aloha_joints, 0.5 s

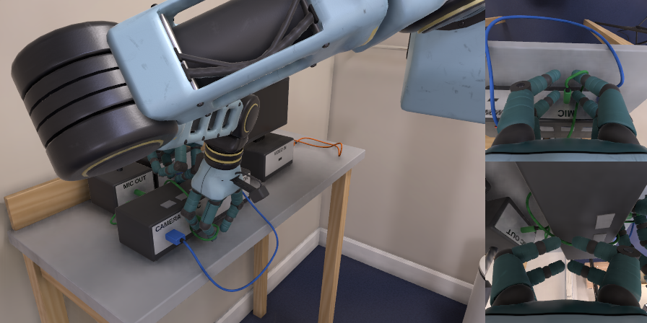R joints 72 0 -95 63 85 -49 -108, 498 159 91, 9 48 -87, -98 18 0, 12, tips 19 -14 113, 19 15 114, -19 9 109, -19 -9 109. L joints 59 51 -94 121 45 -74 -12, 386 159 40, 22 0 -98, -1 100 0, 15, tips 18 15 131, 19 -16 131, -19 -17 131, -19 18 131. Torso joints 755. Base. Camera -15 591 417, 56 -73 -40, -79 -61 0
[1.026, 0.898, -1.647, 2.120, 0.781, -1.287, -0.201, 0.13, 0.018, 0.015, 0.131, 0.019, -0.016, 0.131, -0.019, -0.017, 0.131, -0.019, 0.018, 0.131, 1.255, -0.005, -1.656, 1.103, 1.475, -0.861, -1.885, 0.11, 0.019, -0.014, 0.113, 0.019, 0.015, 0.114, -0.019, 0.009, 0.109, -0.019, -0.009, 0.109, 0.755, 0.000, 0.000, 0.000]

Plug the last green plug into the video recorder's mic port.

[1.048, 0.918, -1.629, 2.158, 0.811, -1.317, -0.205, 0.28, 0.019, 0.026, 0.130, 0.019, -0.017, 0.130, -0.019, -0.018, 0.130, -0.019, 0.020, 0.130, 1.310, 0.054, -1.626, 1.209, 1.481, -0.912, -1.836, 0.03, 0.019, -0.010, 0.109, 0.019, 0.010, 0.109, -0.019, 0.009, 0.109, -0.019, -0.009, 0.110, 0.756, 0.000, 0.000, 0.000]
